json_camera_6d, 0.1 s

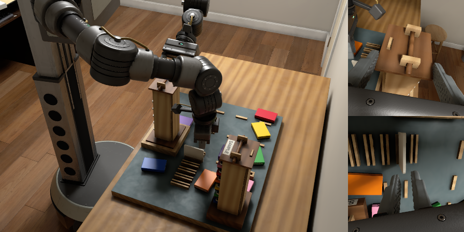R 90 82 1174, 3 61 79, 14 -79 60, 17. L -9 -130 1196, -34 88 -32, -92 -25 30, 81. Base. Camera 1756, 0 -77 -64
{"right": {"position": [0.090, 0.082, 1.174], "rotation": [-0.990, -0.095, 0.106, 0.140, -0.785, 0.603], "gripper": 0.017}, "left": {"position": [-0.009, -0.130, 1.196], "rotation": [-0.181, -0.397, -0.900, -0.922, -0.250, 0.296], "gripper": 0.081}, "base": [0.000, 0.000, 0.000]}

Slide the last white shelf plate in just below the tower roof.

{"right": {"position": [0.100, 0.089, 1.181], "rotation": [-0.952, -0.245, 0.182, 0.302, -0.668, 0.680], "gripper": 0.017}, "left": {"position": [-0.009, -0.130, 1.195], "rotation": [-0.182, -0.396, -0.900, -0.921, -0.251, 0.297], "gripper": 0.071}, "base": [0.000, 0.000, 0.000]}
